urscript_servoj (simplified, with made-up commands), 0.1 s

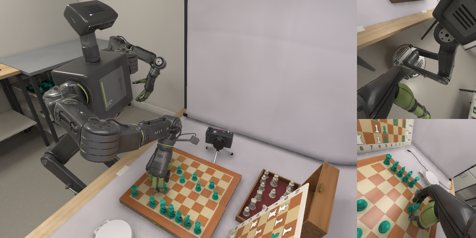R joints 96 32 -113 110 82 -106 171, 406 -214 802, 1 0 -100, -7 -100 0, 33, tips 15 23 125, 24 71 125, 7 70 125, -10 40 66, -22 40 58. L joints 85 137 -107 137 111 -98 -20, -15 347 855, -85 -20 -48, -49 63 60, 96, tips 15 12 123, 21 -106 124, 4 -106 125, -13 -107 122, -28 -104 102. Torso joints 321. Base. Camera 659 -722 1453, -30 78 -55, 94 34 -1
right: servoj([1.6741, 0.5638, -1.9750, 1.9213, 1.4322, -1.8492, 2.9913])
right: rq_move(168)
right: set_thumb([0.015, 0.023, 0.125])
right: set_index([0.024, 0.071, 0.125])
right: set_middle([0.007, 0.070, 0.125])
right: set_ring([-0.010, 0.040, 0.066])
right: set_little([-0.022, 0.040, 0.058])
left: servoj([1.4873, 2.3835, -1.8741, 2.3870, 1.9374, -1.7143, -0.3463])
left: rq_move(0)
left: set_thumb([0.015, 0.012, 0.123])
left: set_index([0.021, -0.106, 0.124])
left: set_middle([0.004, -0.106, 0.125])
left: set_ring([-0.013, -0.107, 0.122])
left: set_little([-0.028, -0.104, 0.102])
set_torso([0.321])
set_base([0.000, 0.000, 0.0000])

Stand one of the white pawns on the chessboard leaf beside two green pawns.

right: servoj([1.7028, 0.5607, -1.9960, 1.9273, 1.4523, -1.8358, 2.9921])
right: rq_move(167)
right: set_thumb([0.015, 0.022, 0.125])
right: set_index([0.024, 0.070, 0.125])
right: set_ring([-0.010, 0.041, 0.066])
right: set_little([-0.021, 0.039, 0.059])
left: servoj([1.4859, 2.3865, -1.8634, 2.3894, 1.9448, -1.7208, -0.3447])
set_torso([0.319])
set_base([0.000, 0.000, -0.0002])
